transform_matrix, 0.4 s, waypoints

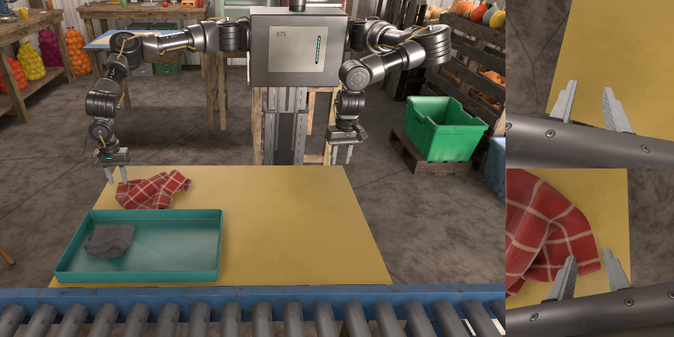R 444 -646 861, -1 2 -100, 4 -100 -2, 36. L 475 120 962, 0 0 -100, 12 -99 0, 36. Base. Camera 1460 -195 1572, -84 2 -55, 2 100 1
right matrix: 0.999 0.040 -0.009 0.444 0.041 -0.999 0.023 -0.646 -0.008 -0.023 -1.000 0.861; gripper: 0.036
left matrix: 0.992 0.122 -0.004 0.475 0.122 -0.992 -0.002 0.120 -0.005 0.002 -1.000 0.962; gripper: 0.036
base: 0.000 0.000 0.000

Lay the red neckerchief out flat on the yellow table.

right matrix: 0.999 0.038 -0.005 0.444 0.039 -0.999 0.020 -0.645 -0.004 -0.020 -1.000 0.833
left matrix: 0.992 0.122 -0.005 0.475 0.122 -0.992 -0.003 0.121 -0.005 0.002 -1.000 0.962
base: 0.000 0.000 0.001
